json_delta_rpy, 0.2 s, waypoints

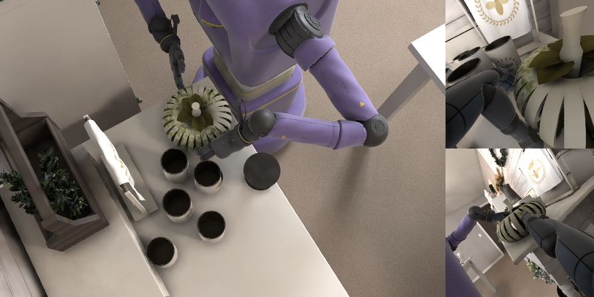R 308 114 17, -58 81 -12, 79 59 16, 26, tips 51 88 63, 26 130 85, 7 130 85. L 388 354 38, 5 -29 -95, -99 -13 -1, 83, tips 18 18 101, 26 -94 106, 7 -94 106. Camera 589 703 1342, -16 -24 -96, -86 51 1

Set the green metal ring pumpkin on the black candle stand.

{"right": {"position": {"x": -4.5, "y": 5.5, "z": 0.8}, "rotation": {"roll": -0.1, "pitch": 0.2, "yaw": 2.2}, "grip": 0.30, "thumb": {"thumb_x": -0.5, "thumb_y": 0.5, "thumb_z": 0.5}, "index": {"index_x": 0.0, "index_y": -1.1, "index_z": 2.0}, "middle": {"middle_x": 0.0, "middle_y": -2.1, "middle_z": 2.6}}, "left": {"position": {"x": -2.5, "y": -6.9, "z": -0.6}, "rotation": {"roll": -0.3, "pitch": 0.2, "yaw": -1.7}, "grip": 0.77, "thumb": {"thumb_x": 0.4, "thumb_y": -18.7, "thumb_z": 4.5}, "index": {"index_x": 0.0, "index_y": 23.7, "index_z": 2.0}, "middle": {"middle_x": 0.0, "middle_y": 13.2, "middle_z": 2.0}}}
